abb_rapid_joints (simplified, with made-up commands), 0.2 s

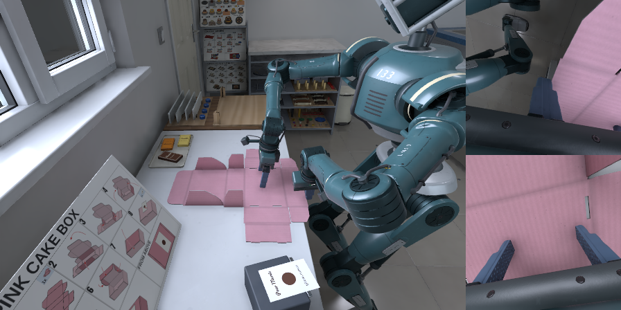R joints 83 19 -108 99 -110 70 -93, 431 -35 16, 15 0 -99, -2 -100 0, 92. L joints 76 43 -110 126 -109 56 -5, 282 77 13, -10 -30 -95, 99 -3 -10, 0. Torso joints 342. Base. Camera 512 782 641, 3 -84 -54, -100 -1 -4
T_ROB_R: MoveAbsJ [82.7,19.0,-108.2,99.1,-109.8,70.4,-92.6], v10, fine, tool0;
T_ROB_R: g_MoveTo 91.8;
T_ROB_L: MoveAbsJ [76.0,42.8,-109.5,126.2,-108.8,56.1,-5.2], v10, fine, tool0;
T_ROB_L: g_MoveTo 0.0;
Set_torso [342.3];
Set_base [0.0,0.0,0.0];

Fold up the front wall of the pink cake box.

T_ROB_R: MoveAbsJ [81.8,18.6,-108.7,98.2,-110.3,69.8,-92.9], v30, fine, tool0;
T_ROB_R: g_MoveTo 91.9;
T_ROB_L: MoveAbsJ [73.2,44.0,-111.2,132.1,-127.4,57.1,3.5], v150, fine, tool0;
